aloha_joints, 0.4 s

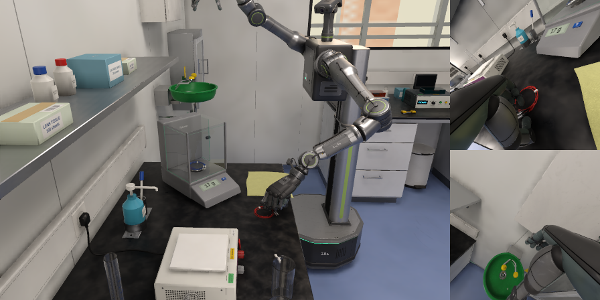R joints 119 7 38 13 -116 27, 709 39 767, 0 0 -100, 100 0 0, 114, tips 18 -13 147, 25 124 148, 5 125 149, -15 125 145, -33 123 122. L joints -27 70 86 44 -23 41, 379 816 4, 10 6 -99, -86 -49 -12, 15, tips 20 -32 128, 21 -78 129, 7 -52 88, -12 -48 79, -26 -47 71. Torso joints 775. Camera 501 1993 761, 6 -92 -39, -100 -6 -1
[-0.467, 1.228, 1.497, 0.766, -0.410, 0.708, 0.13, 0.020, -0.032, 0.128, 0.021, -0.078, 0.129, 0.007, -0.052, 0.088, -0.012, -0.048, 0.079, -0.026, -0.047, 0.071, 2.085, 0.124, 0.663, 0.233, -2.028, 0.467, 1.00, 0.018, -0.013, 0.147, 0.025, 0.124, 0.148, 0.005, 0.125, 0.149, -0.015, 0.125, 0.145, -0.033, 0.123, 0.122, 0.775]

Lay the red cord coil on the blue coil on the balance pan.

[-0.450, 1.204, 1.477, 0.772, -0.411, 0.674, 0.13, 0.020, -0.032, 0.128, 0.021, -0.078, 0.129, 0.008, -0.051, 0.088, -0.012, -0.048, 0.079, -0.025, -0.047, 0.071, 2.088, 0.123, 0.656, 0.232, -2.025, 0.466, 1.00, 0.018, -0.013, 0.147, 0.025, 0.124, 0.148, 0.005, 0.125, 0.149, -0.015, 0.125, 0.145, -0.033, 0.123, 0.122, 0.775]
